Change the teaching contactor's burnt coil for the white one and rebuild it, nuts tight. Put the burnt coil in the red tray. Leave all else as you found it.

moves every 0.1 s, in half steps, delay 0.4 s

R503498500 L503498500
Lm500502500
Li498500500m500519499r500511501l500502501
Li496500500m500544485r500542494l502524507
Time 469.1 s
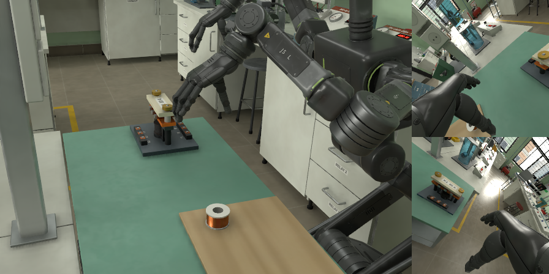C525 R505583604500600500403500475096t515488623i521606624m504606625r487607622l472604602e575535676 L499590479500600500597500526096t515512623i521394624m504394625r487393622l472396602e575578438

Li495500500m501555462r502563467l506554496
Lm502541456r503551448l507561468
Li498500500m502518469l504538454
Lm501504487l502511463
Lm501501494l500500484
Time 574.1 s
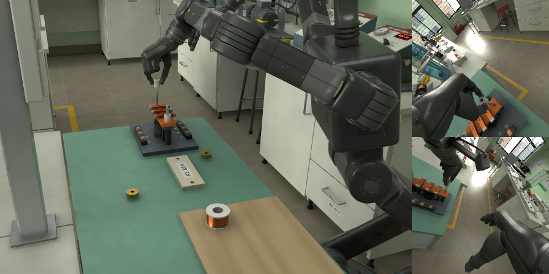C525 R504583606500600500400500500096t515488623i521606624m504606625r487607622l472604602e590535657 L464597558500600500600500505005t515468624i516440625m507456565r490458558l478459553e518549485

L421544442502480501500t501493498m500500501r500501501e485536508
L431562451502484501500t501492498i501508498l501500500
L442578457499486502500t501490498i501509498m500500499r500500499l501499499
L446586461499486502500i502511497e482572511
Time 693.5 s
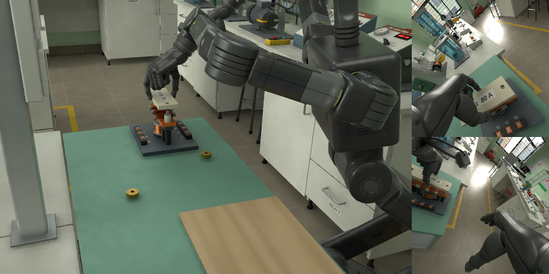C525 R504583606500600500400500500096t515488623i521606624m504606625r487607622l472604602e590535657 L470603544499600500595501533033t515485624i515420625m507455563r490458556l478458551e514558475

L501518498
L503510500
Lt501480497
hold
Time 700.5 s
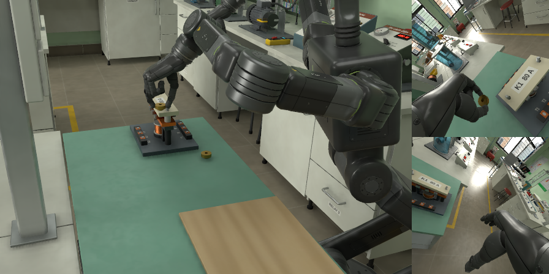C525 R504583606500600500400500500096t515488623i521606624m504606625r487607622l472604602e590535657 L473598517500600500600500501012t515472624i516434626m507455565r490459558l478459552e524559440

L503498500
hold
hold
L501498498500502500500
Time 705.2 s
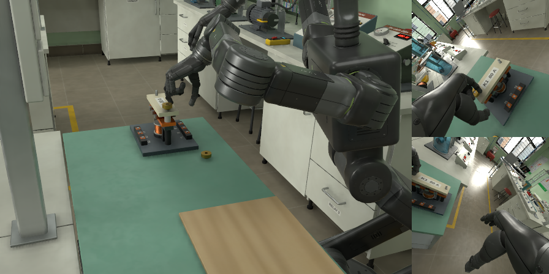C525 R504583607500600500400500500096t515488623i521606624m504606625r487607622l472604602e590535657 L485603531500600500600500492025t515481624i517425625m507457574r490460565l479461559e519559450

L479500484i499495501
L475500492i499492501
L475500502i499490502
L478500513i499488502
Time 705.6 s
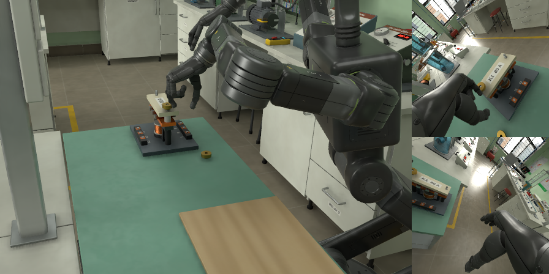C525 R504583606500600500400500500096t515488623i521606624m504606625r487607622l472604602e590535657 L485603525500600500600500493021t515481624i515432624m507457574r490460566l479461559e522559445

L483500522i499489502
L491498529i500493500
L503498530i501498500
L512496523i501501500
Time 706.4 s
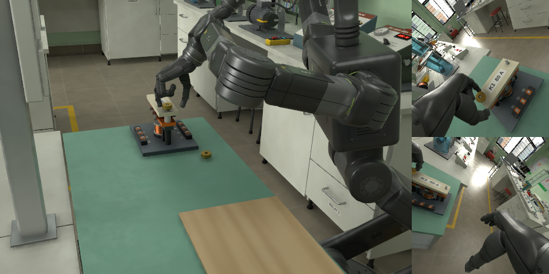C525 R504583607500600500400500500096t515488623i521606624m504606625r487607622l472604602e590535657 L479603530500600500600500493028t515481624i514419626m507457574r490460566l478461560e520560449

L524498484i500510499
L519498475i500510499
L510498467i499507499
L500500466i498503500
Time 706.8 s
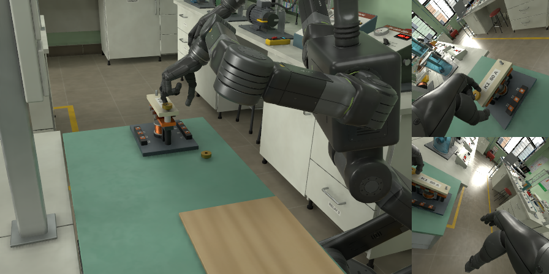C525 R504583607500600500400500500096t515488623i521606624m504606625r487607622l472604602e590535657 L483603532500600500600500493028t515481624i516420626m507457574r490460566l478461560e519559451

L491500471i498499500e510498479
L486500480i499496501
L481498486500498500500i499493501
L480498493i499492501
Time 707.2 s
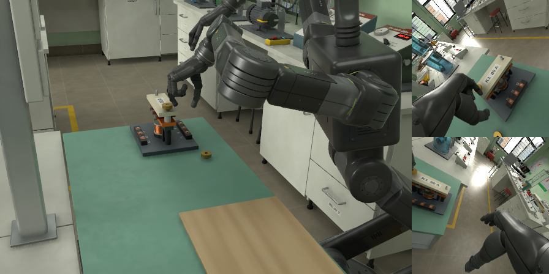C525 R504583606500600500400500500096t515488623i521606624m504606625r487607622l472604602e590535657 L486603528500600500600500493022t515481624i516431624m507457574r490460566l478461560e521560447

L476498503i499490501
L477500512i499489501
L483500522i500489501
L494498529
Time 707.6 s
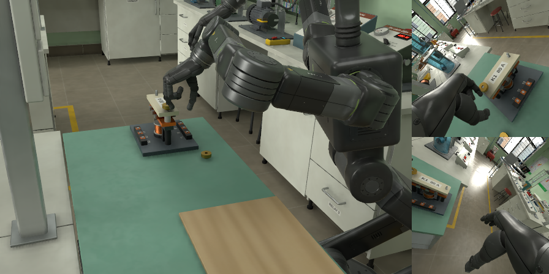C525 R504583606500600500400500500096t515488623i521606624m504606625r487607622l472604602e590535657 L483603524500600500600500494021t515481624i515434624m507457574r490460566l478461560e522560444

L503498530
L512498523i501501501
L517498517i501503500
L522498511i501504500
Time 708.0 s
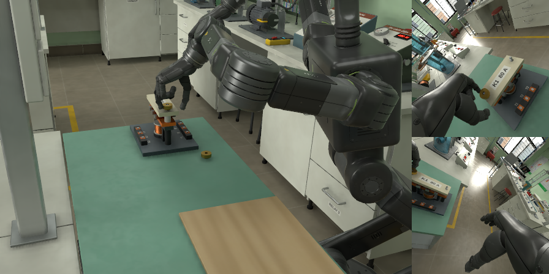C525 R504583606500600500400500500096t515488623i521606624m504606625r487607622l472604602e590535657 L478604527500600500600500494028t515481624i514420625m507457574r490460566l478461560e520560448

L526498504i501507500
L527498494i500508500
L523498483i500508499
L518498476i499508499
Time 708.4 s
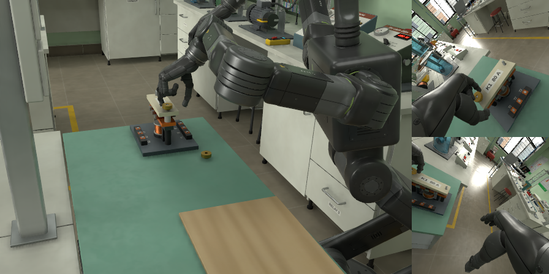C525 R504583606500600500400500500096t515488623i521606624m504606625r487607622l472604602e590535657 L481604532500600500600500494028t515481624i515419626m507457574r490460566l478461560e519560451

L509498468i498507499e511494478
L500498463
L491498468i498499500
L484500476i498496500
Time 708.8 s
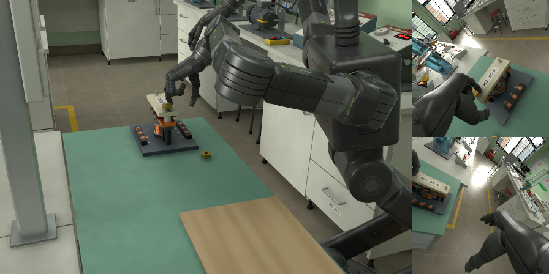C525 R504583607500600500400500500096t515488623i521606624m504606625r487607622l472604602e590535657 L485604531500600500600500493024t515481624i517427625m507457574r490460566l478461560e520560449

L481500486i498495500
L478500492i499493501
L477500502i499490501
L477500512i499489501
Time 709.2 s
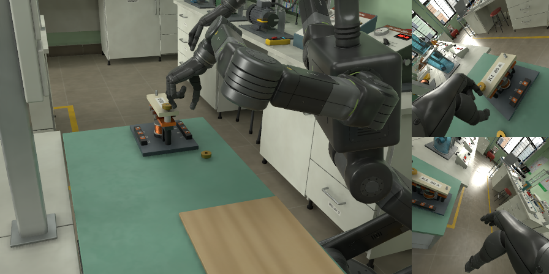C525 R504583606500600500400500500096t515488623i521606624m504606625r487607622l472604602e589535657 L485603525500600500600500494022t515481624i515432625m507457574r490460566l478461560e522559445

L483498522i499489501
L492498527i500493501
L499498520
Li501501500
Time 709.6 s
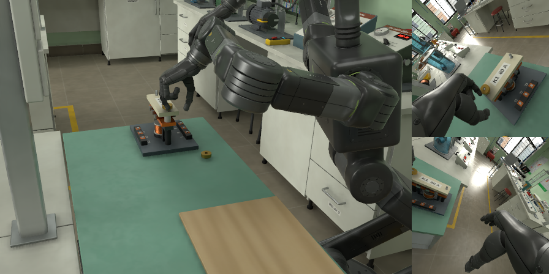C525 R504583606500600500400500500096t515488623i521606624m504606625r487607622l472604602e589535657 L480604524500600500600500494024t515481624i514427625m507457574r490460566l478461560e521561445

Li501504500
Li501506500
Li501506500
L505496504i501507499
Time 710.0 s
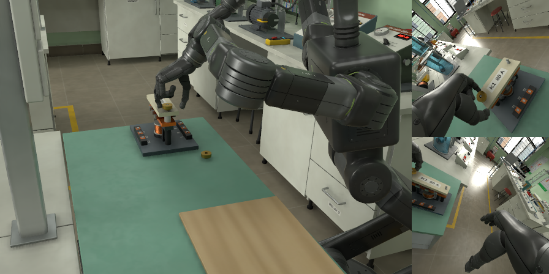C525 R504583607500600500400500500096t515488623i521606624m504606625r487607622l472604602e590535657 L478604528500600500600500494028t515481624i514420626m507457574r490460566l478461560e520560448

L509496514i501507499
L517496517i501508499
L522496517
L529496509i501510499
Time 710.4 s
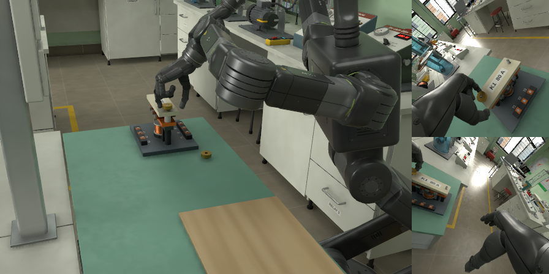C525 R504583606500600500400500500096t515488623i521606624m504606625r487607622l472604602e590535657 L478604528500600500600500494027t515481624i515422626m507457574r490460566l478461560e520561448

L530498499i501511499
L526498488i500511499
L520498477i499508499
L514498472i499503499e510496479
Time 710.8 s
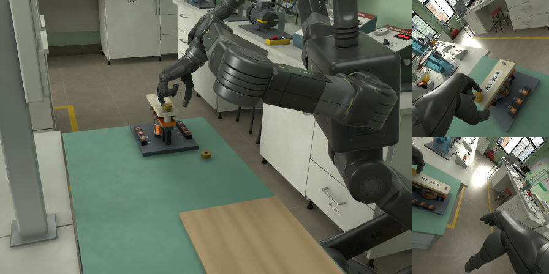C525 R504583606500600500400500500096t515488623i521606624m504606625r487607622l472604602e590535657 L480604532500600500600500494027t515481624i515421626m507457574r490460566l478461560e519560451

L505498470i499500500e511496478
L498498475i500495501e510498479
L490498475i499493501
L485500481i499492501
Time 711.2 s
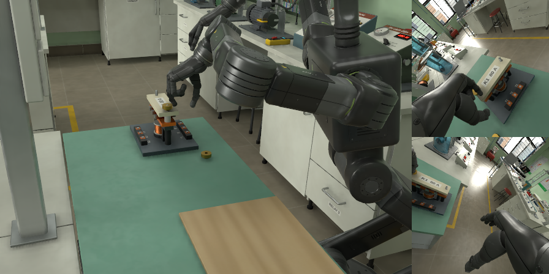C525 R504583606500600500400500500096t515488623i521606624m504606625r487607622l472604602e590535657 L485604529500600500600500494021t515481624i516433624m507457574r490460566l478461560e520560448

L478500489i499491501
L476500497i499490501
L475500507i499488501
L480500517i500489501
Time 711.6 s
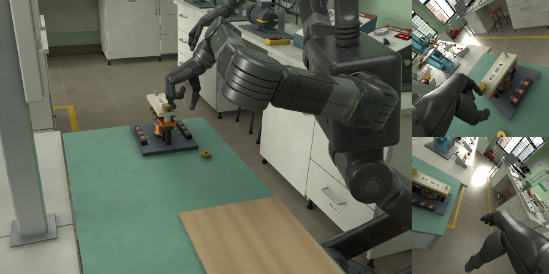C525 R504583606500600500400500500096t515488623i521606624m504606625r487607622l472604602e590535657 L484604524500600500600500494021t515481624i516432625m507457574r490460566l478461560e522559444

L489498525
L499496528i501499500
L507496525i500504500
L514498520i500507499
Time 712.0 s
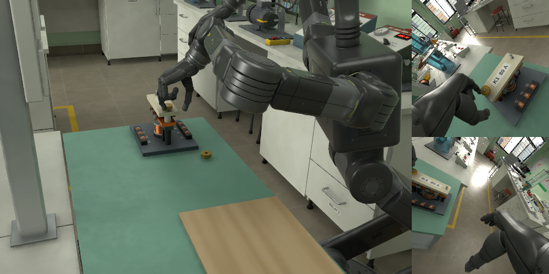C525 R504583606500600500400500500096t515488623i521606624m504606625r487607622l472604602e590535657 L480604524500600500600500494026t515481624i514423625m507457574r490460566l478461560e521561444

L519498514i500507499
L525498508i501508499
L530498499i501510499
L528498490i501511499
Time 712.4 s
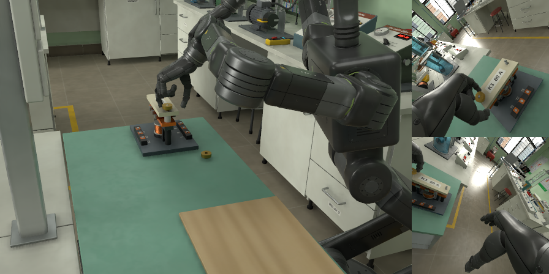C525 R504583606500600500400500500096t515488623i521606624m504606625r487607622l472604602e590535657 L479604530500600500600500494028t515481624i515419626m507457574r490460566l478461560e519560449

L523498477i500511499
L513498469i499507500
L505498467i498503500e511496478
L497500470i498498501e511494481
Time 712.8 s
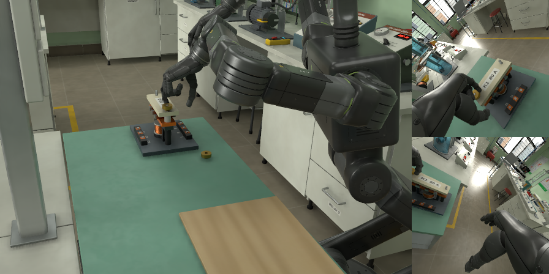C525 R504583607500600500400500500096t515488623i521606624m504606625r487607622l472604602e590535657 L483604532500600500600500493027t515481624i516422625m507457574r490460566l478461560e519560451

L490500475i499497500e509502481
L483500483i499494501
L479498490i500494500
L477498499i499492501
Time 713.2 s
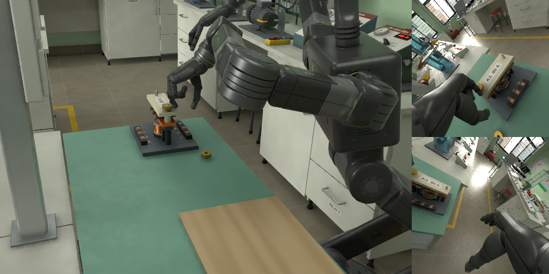C525 R504583606500600500400500500096t515488623i521606624m504606625r487607622l472604602e590535657 L485604526500600500600500494021t515481624i515433625m507457574r490460566l478461560e522559445

L478498507i499490501
L481500518i500490501
L489498525i500492501
L499498528i501496500
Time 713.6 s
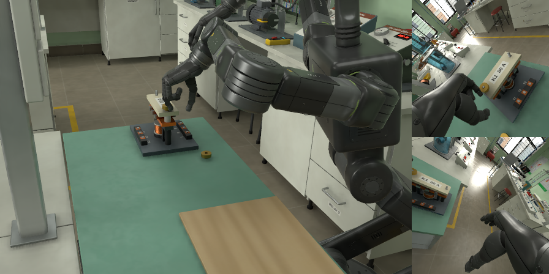C525 R504583606500600500400500500096t515488623i521606624m504606625r487607622l472604602e590535657 L482604523500600500600500494021t515481624i515433624m507457574r490460566l478461560e522560444

L508498528i501500500
L516498522i501502500
L521498516i501505500
L523498507i501506500
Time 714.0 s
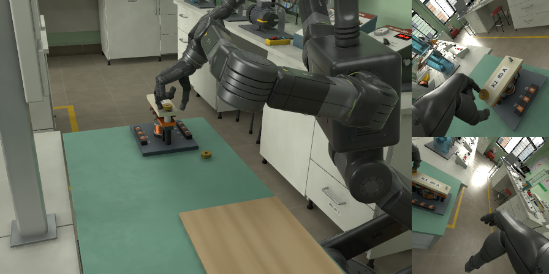C525 R504583606500600500400500500096t515488623i521606624m504606625r487607622l472604602e590535657 L478604527500600500600500494027t515481624i514421626m507457574r490460566l478461560e520561447

L525498498i501508500
L526498488i500509499
L524498478i499510499
L515498471i499510499e510496479
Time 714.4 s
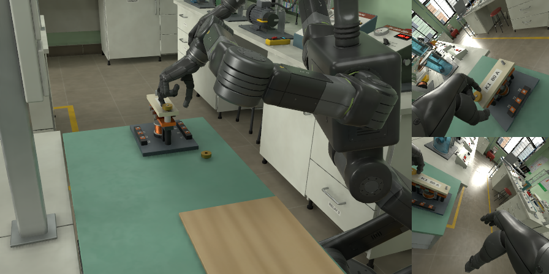C525 R504583606500600500400500500096t515488623i521606624m504606625r487607622l472604602e590535657 L481604532500600500600500494029t515481624i515418626m507457574r490460566l478461560e519560451

L505498464i498507499e512496474
L495500466i498501500
L488500471i498498500
L483500483i498496500
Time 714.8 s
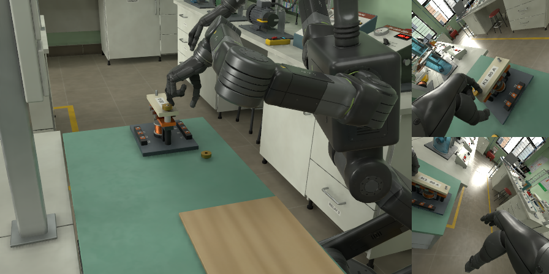C525 R504583607500600500400500500096t515488623i521606624m504606625r487607622l472604602e590535657 L486604530500600500600500493023t515481624i517430625m507457574r490460566l478461560e520560448

L478498489i499494501
L477498499i499493501
L478498507i499491501
L483500517i500491501
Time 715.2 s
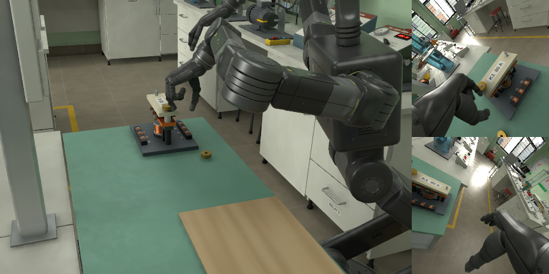C525 R504583606500600500400500500096t515488623i521606624m504606625r487607622l472604602e589535657 L484604524500600500600500494022t515481624i515432625m507457574r490460566l478461560e522560444

L489500525i500493500
L496498523i501497500
L502496513
Li501502500
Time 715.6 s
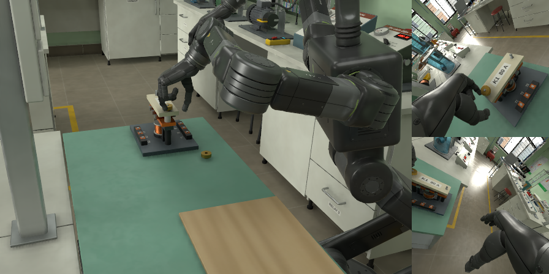C525 R504583606500600500400500500096t515488623i521606624m504606625r487607622l472604602e590535657 L479604524500600500600500494024t515481624i514427625m507457574r490460566l478461560e521561444

Li501503500
Li501505500
hold
L505498504i501506500
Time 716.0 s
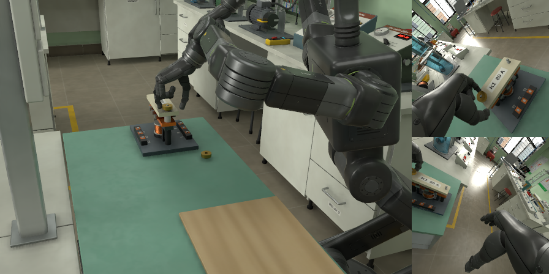C525 R504583606500600500400500500096t515488623i521606624m504606625r487607622l472604602e590535657 L478604528500600500600500494027t515481624i514420625m507457574r490460566l478461560e520561448

L508498507i501507500
L509498511i501508500
L509498511i501509499
L512498511i501510499
L513498506i501511499
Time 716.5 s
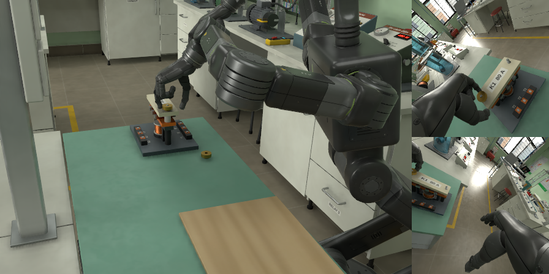C525 R504583606500600500400500500096t515488623i521606624m504606625r487607622l472604602e590535657 L478604528500600500600500494027t515481624i515421626m507457574r490460566l478461560e520561448

L516498503
L517498502i500511499
L518498500i500512498
L517498496
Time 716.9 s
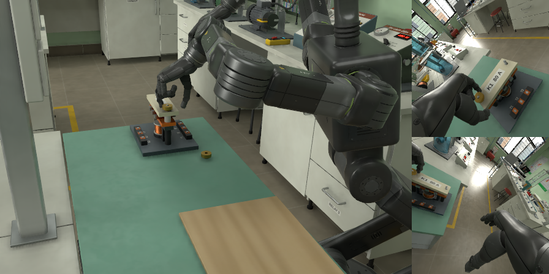C525 R504583606500600500400500500096t515488623i521606624m504606625r487607622l472604602e590535657 L479604531500600500600500494027t515481624i515422626m507457574r490460566l478461560e519561451

L515500492i499509498e503494497
L514500491i499504499e504492495
L511500491i499501500
L508498488i499498500
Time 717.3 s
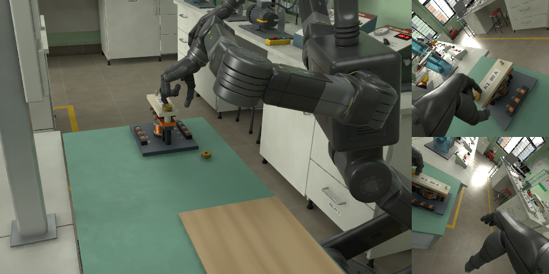C525 R504583607500600500400500500096t515488623i521606624m504606625r487607622l472604602e590535657 L482604532500600500600500493025t515481624i516426626m507457574r490460566l478461560e519560451

L508498488i499496501
L508498488i499494501
L508498488i499493501
L505498485i499493501
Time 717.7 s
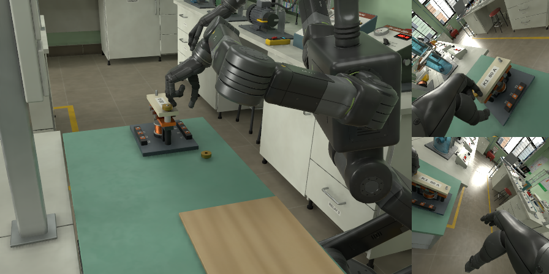C525 R504583606500600500400500500096t515488623i521606624m504606625r487607622l472604602e590535657 L484604531500600500600500494020t515481624i516434624m507457574r490460566l478461560e519559450

L502498483i499493501
L499500483i499492501
L499500483
L496500483i498491501
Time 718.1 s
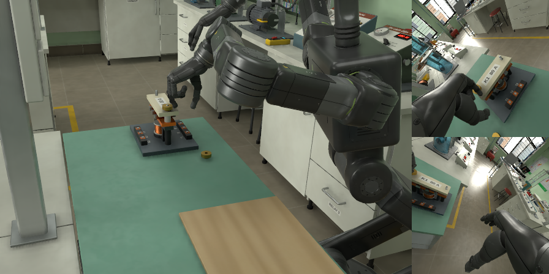C525 R504583606500600500400500500096t515488623i521606624m504606625r487607622l472604602e590535657 L486604529500600500600500494022t515481624i515431625m507457574r490460566l478461560e520559448

L493500486i498490500
L489500488
L489500488i499490500
L488500489i499489501
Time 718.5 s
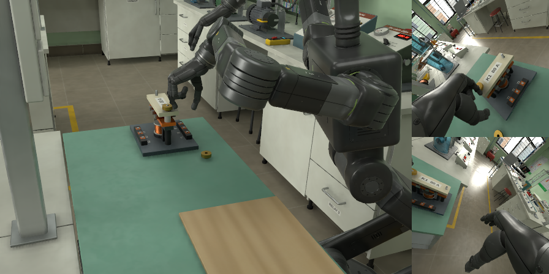C525 R504583606500600500400500500096t515488623i521606624m504606625r487607622l472604602e590535657 L486604526500600500600500494023t515481624i516429625m507457574r490460566l478461560e521560445

L487500494i499489501
L487500497
L487500499
L487500499i501496500
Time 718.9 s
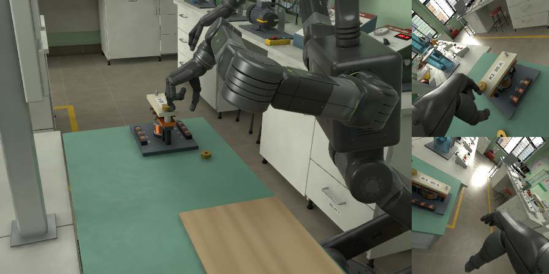C525 R504583606500600500400500500096t515488623i521606624m504606625r487607622l472604602e589535657 L485604524500600500600500494024t515481624i515427625m507457574r490460566l478461560e522561443

L490498502i501500500
L493498505i501504500
L495498506i501507500
L493498505
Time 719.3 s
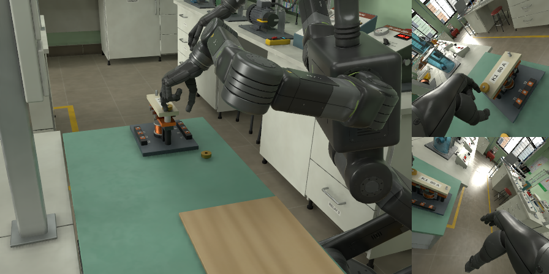C525 R504583606500600500400500500096t515488623i521606624m504606625r487607622l472604602e590535657 L482604523500600500600500494028t515481624i513419626m507457574r490460566l478461560e522561443

L495498506i501506500
L498498511i501505500
L499498513
L501498514i501505499
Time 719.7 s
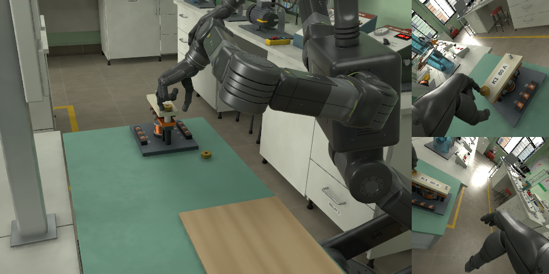C525 R504583606500600500400500500096t515488623i521606624m504606625r487607622l472604602e590535657 L480604524500600500600500494027t515481624i514421626m507457574r490460566l478461560e521561445

L504498514
L507498514
L509498514i502507499
L511498512i502508499
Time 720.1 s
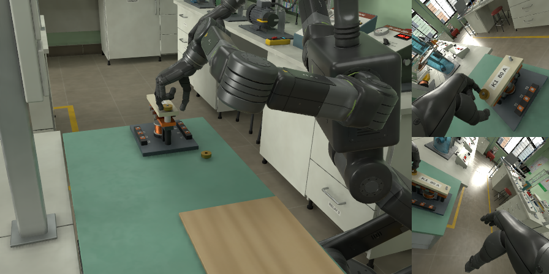C525 R504583606500600500400500500096t515488623i521606624m504606625r487607622l472604602e590535657 L478604526500600500600500494026t515481624i514423626m507457574r490460566l478461560e520561447

L511498512i502509499
L515498510i502511499
L516498509e499494507
L517498504i501512499e502490504
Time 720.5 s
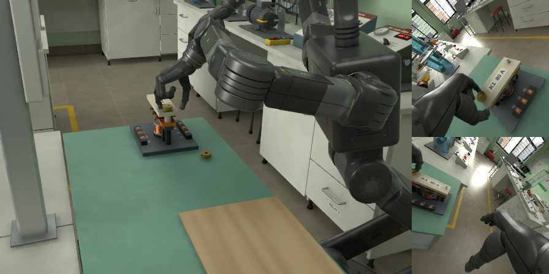C525 R504583606500600500400500500096t515488623i521606624m504606625r487607622l472604602e590535657 L478605528500600500600500495027t515481624i514422625m507457574r490460566l478461560e519561449

L519498503i501513499
L518498500i501514498
L518498497i501516498
L519498493i500517498
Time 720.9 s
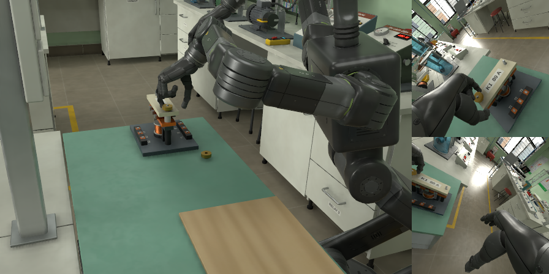C525 R504583606500600500400500500096t515488623i521606624m504606625r487607622l472604602e590535657 L479605531500600500600500494027t515481624i516421626m507457574r490460566l478461560e519561451

L521498491
L515496489i499509498
L509498489i499497500
L506500490i499490501
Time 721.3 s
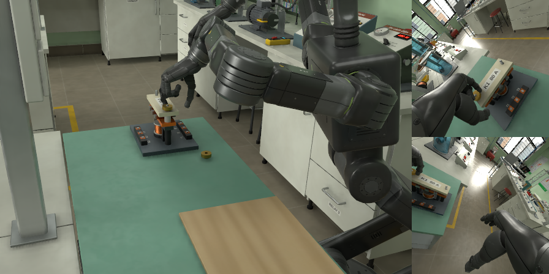C525 R504583607500600500400500500096t515488623i521606624m504606625r487607622l472604602e590535657 L482604532500600500600500493026t515481624i517423626m507457574r490460566l478461560e519560451

L508498488i499489502
L508498488i499492501
L503498484i499492501
L500498482
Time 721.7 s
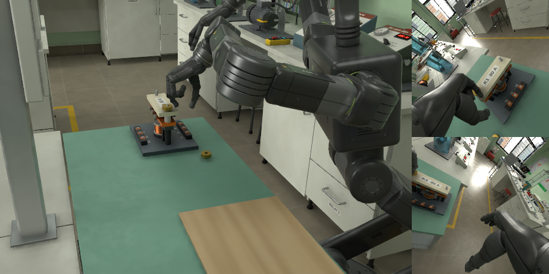C525 R504583606500600500400500500096t515488623i521606624m504606625r487607622l472604602e590535657 L485604530500600500600500494020t515481624i516435624m507457574r490460566l478461560e520560449

L499498480i498492501
L497500479
L495500485i498491501
L492500488i498491500
